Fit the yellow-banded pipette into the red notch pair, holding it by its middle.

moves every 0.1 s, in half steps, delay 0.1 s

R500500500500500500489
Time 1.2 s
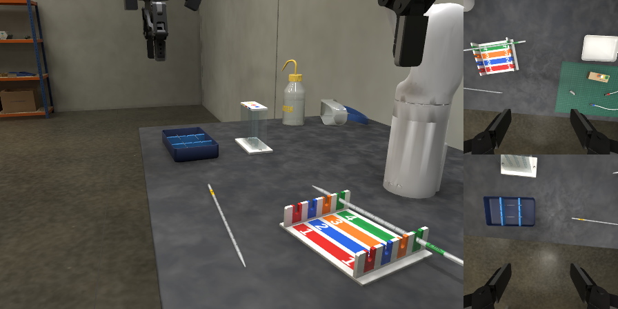C518 R460510441500600500535500406085e529409409 L537505313500600500535500406085e597404266

R505504491500492500500
R514510475500482500476
R524516458500472500500
R534522444500466500477
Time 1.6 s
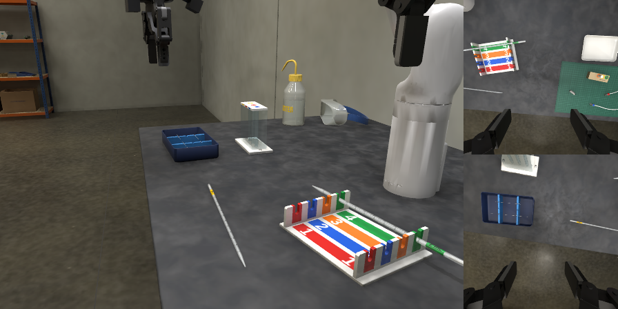C518 R463512436500600500547500412061e532407408 L537505313500600500535500406085e597404266

R540526433500464500500
R542528431500464500487
R540530435500462500500
R538532435500462500487
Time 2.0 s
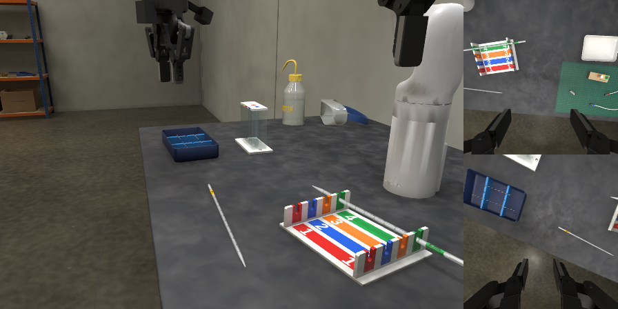C518 R472519422500600500570500429038e539403404 L537505313500600500535500406085e597404266

R538534435500464500500
R539536437500464500500
R537538437500464500500
R537540437500462500500
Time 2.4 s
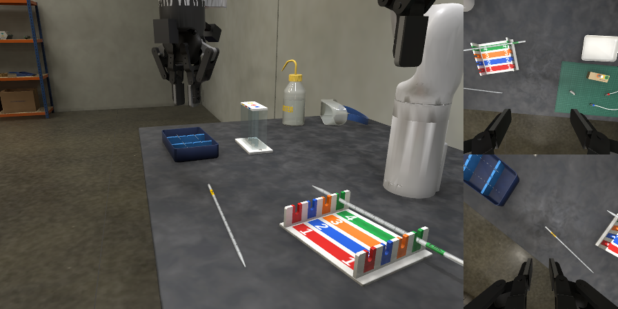C518 R480527407500600500587500451026e544401401 L537505313500600500535500406085e597404266

R537544441500462500500
R536548444500464500500
R532552444500464502500
R530556449500462502500
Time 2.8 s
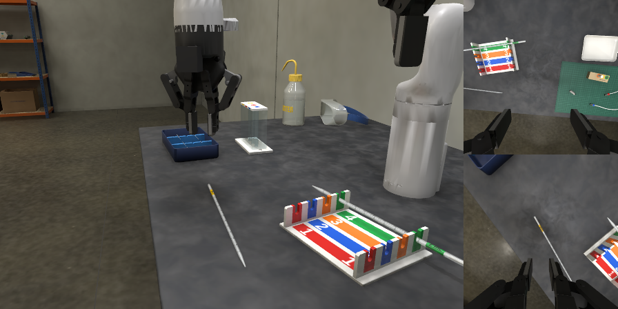C518 R487536396500600500597500475026e544402399 L537505313500600500535500406085e597404266

R527560453500462500500
R526564459500464500500
R521560466498464500500
R515550477498464500500
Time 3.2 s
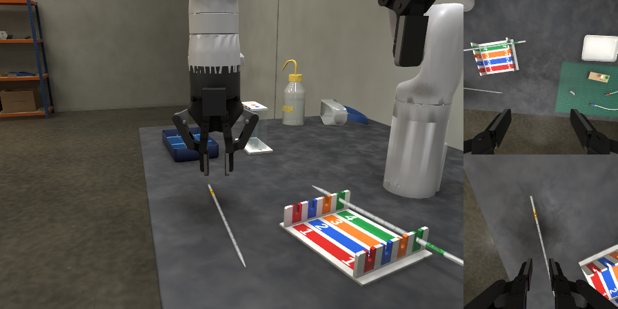C518 R493552385500600500600500507026e536406394 L537505313500600500535500406085e597404266

R508534489500472500500
R503520493500482500500
R499510496
R502504500500498500500
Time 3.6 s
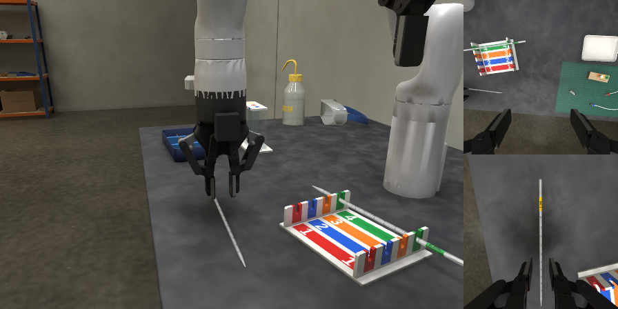C518 R494557383500600500597499523026e532409393 L537505313500600500535500406085e597404266

hold
hold
R498502500
R498518500
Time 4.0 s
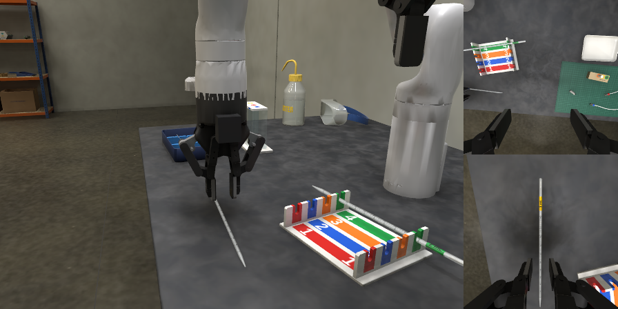C518 R494557383500600500597500523026e532409393 L537505313500600500535500406085e597404266

R500536498
R502538500
R500532500
R500522500
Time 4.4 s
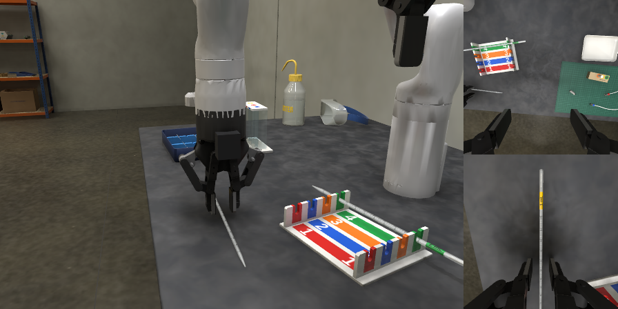C518 R494565383501600500597499523026e525413391 L537505313500600500535500406085e597404266

R500514500
hold
R500504500
R500504500500500500474
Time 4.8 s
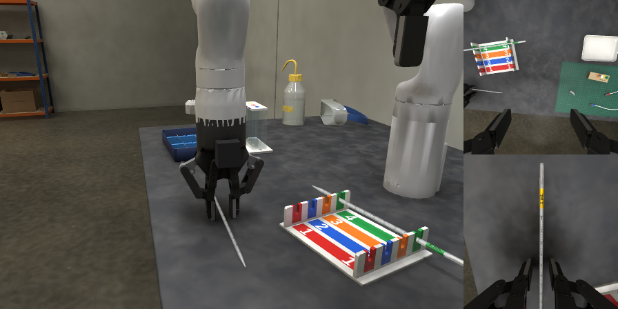C518 R494566383500600500597500523026e524414390 L537505313500600500535500406085e597404266

hold
hold
hold
hold
hold
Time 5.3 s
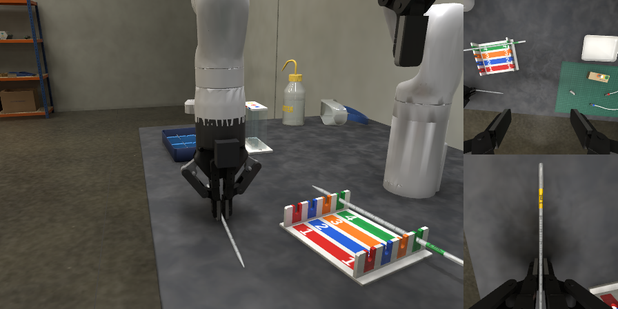C518 R494566383500600500597500523004e524414390 L537505313500600500535500406085e597404266

hold
hold
R504486501e510490511
R508466499500498500500
R511446492
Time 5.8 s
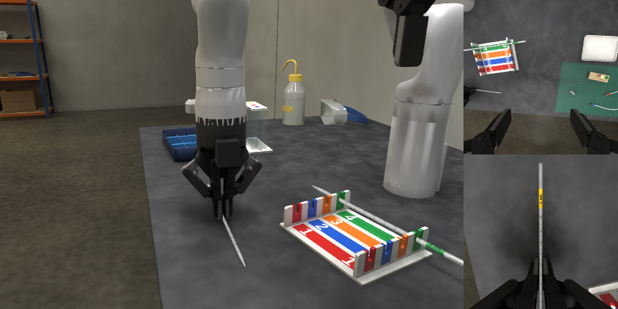C518 R495565383501600500597499523004e525413391 L537505313500600500535500406085e597404266

R526440484500496500500
R546440470500492500500
R566448459502488498500
R580464453502484500500
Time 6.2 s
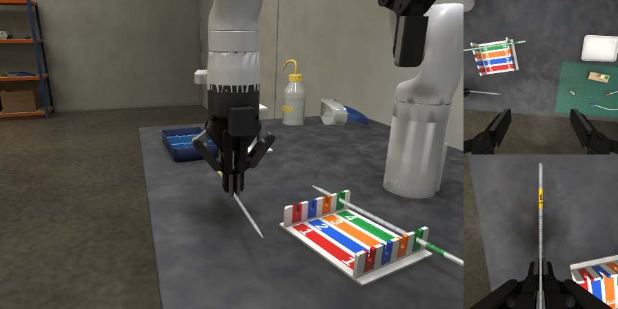C518 R501553379500600499596501526004e539405393 L537505313500600500535500406085e597404266

R584478452500484500500
R587490450500484498500
R583500448500484498500
R570514456500484500500
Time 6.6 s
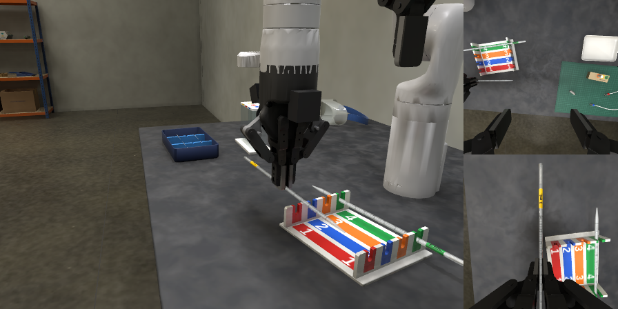C518 R519547368500600500593500538004e553400391 L537505313500600500535500406085e597404266

R554524469500486500500
R534528482500490498500
R515524492
R504516497498498500500
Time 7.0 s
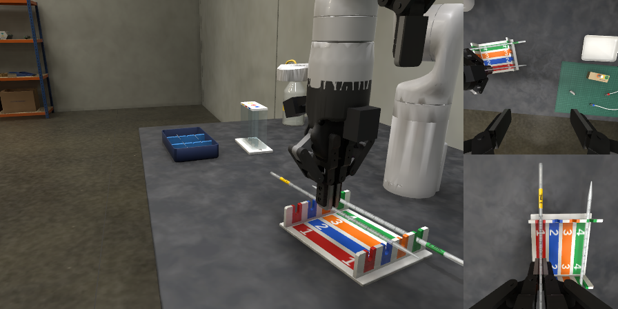C518 R531552361500600501588500547004e554401384 L537505313500600500535500406085e597404266

R500510498
R498506500
R500504500
hold
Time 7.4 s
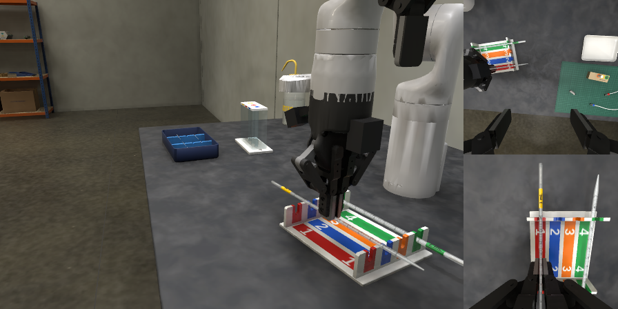C518 R531554361500600500588500548004e553402383 L537505313500600500535500406085e597404266

hold
hold
R500502500
R498506500
R498510500
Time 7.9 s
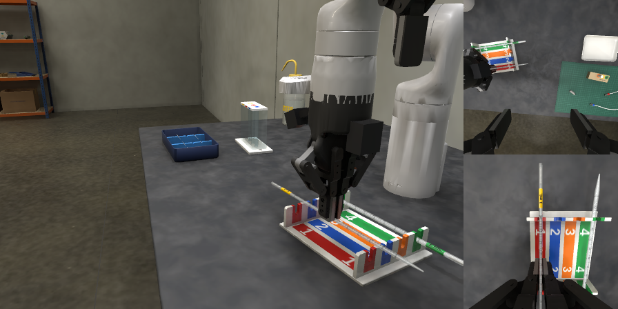C518 R531555361500600500588500548004e553402382 L537505313500600500535500406085e597404266

R500514500
R502514500
R500514500
R500514498
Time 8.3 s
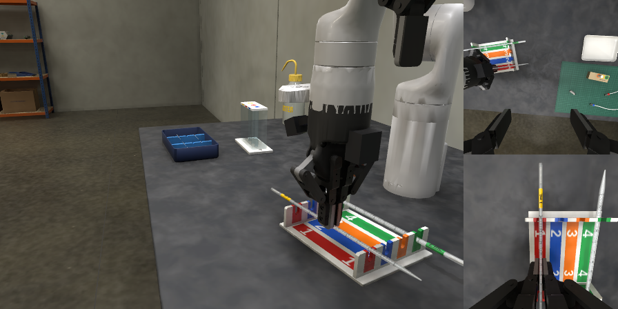C518 R531558361500600500588500548004e551404380 L537505313500600500535500406085e597404266

R500514500
R500510500
R500508500
hold
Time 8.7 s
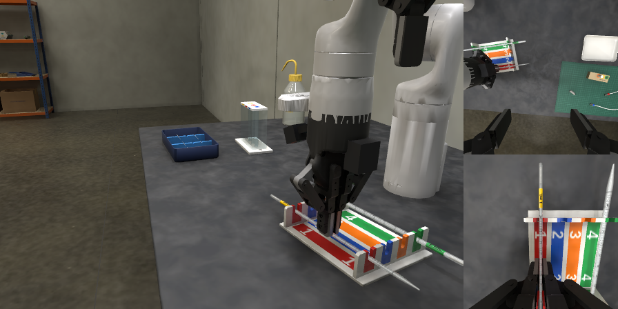C518 R531560360500600500588500548004e548405378 L537505313500600500535500406085e597404266

hold
R500500500500500500514
hold
hold
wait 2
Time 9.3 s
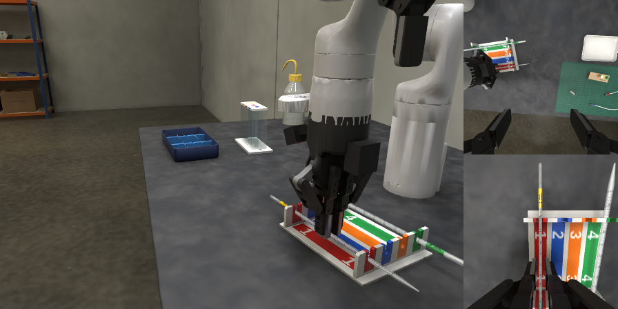C518 R531561361500600500588500548019e548405377 L537505313500600500535500406085e597404266

hold
R500498500
R500484500
R500468500
R500448500
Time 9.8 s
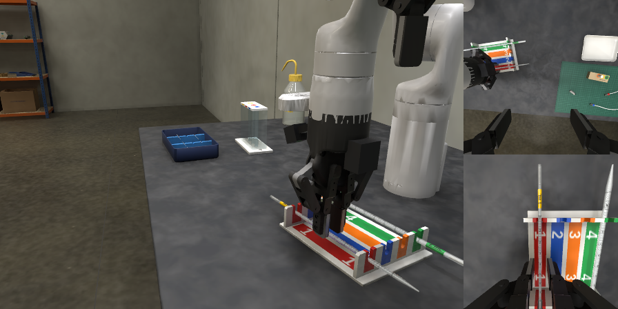C518 R531558361500600500588500548020e551403380 L537505313500600500535500406085e597404266

R500432500500500498540e548468559
R498420500500500498540e555468566
R498416500502500500540e558472562
R500430500502500500540
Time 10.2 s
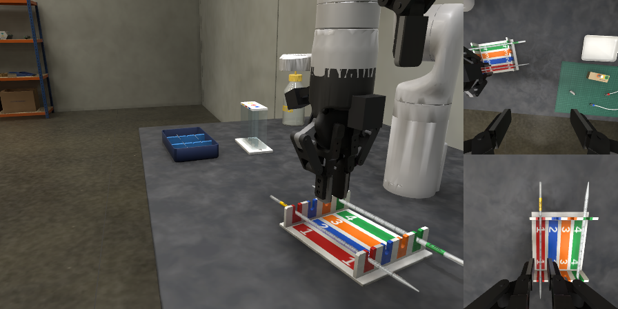C518 R531542361500600499588500548032e564396394 L537505313500600500535500406085e597404266

R500450500500500500540
R500474500500500498524
hold
hold
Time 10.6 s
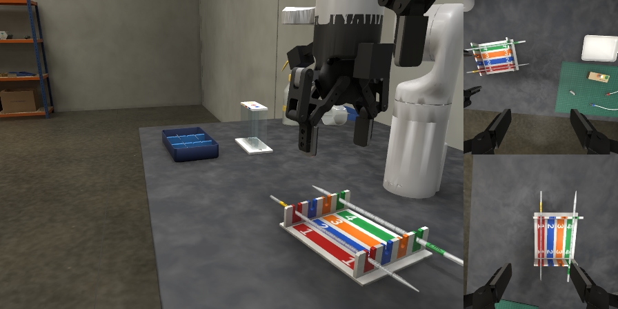C518 R531533360500600499588501548085e569395399 L537505313500600500535500406085e597404266

hold
hold
hold
hold
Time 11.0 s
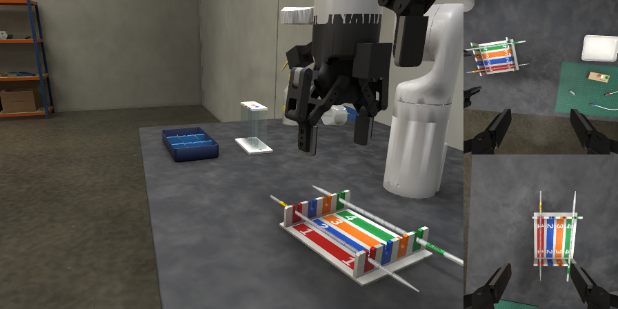C518 R531533360500600500588500548085e568395399 L537505313500600500535500406085e597404266

hold
hold
hold
hold
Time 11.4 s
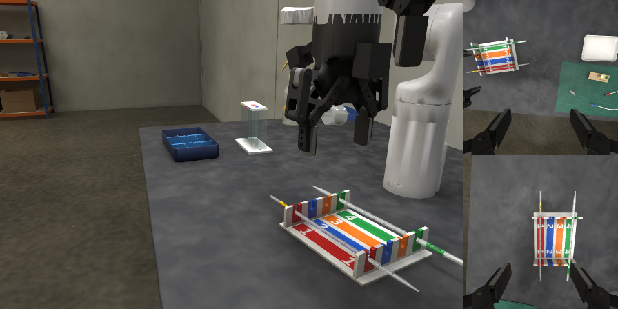C518 R531533360500600500588500548085e568395398 L537505313500600500535500406085e597404266

hold
hold
hold
hold
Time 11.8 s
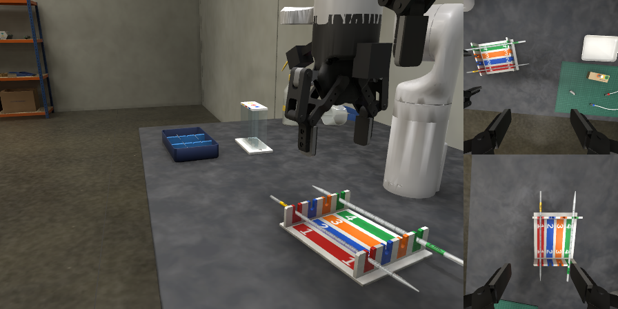C518 R531533360500600500588500548085e568395398 L537505313500600500535500406085e597404266

done
